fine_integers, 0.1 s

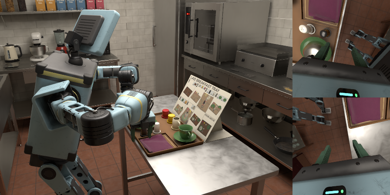R 364 -242 153, -5 16 -99, 96 27 0, 70. L 318 27 153, 4 -16 -99, -96 -27 1, 70. Base. Camera 303 -1262 742, 8 93 -36, 100 -10 -3
36443,-24240,15333,-18127,-23909,-1519,6961,31779,2732,15318,24213,-18272,1927,6964,0,0,0

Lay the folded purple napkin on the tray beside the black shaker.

36488,-24646,15634,-18126,-23908,-1449,6961,31713,3092,15634,24215,-18279,1847,6964,8,2,1
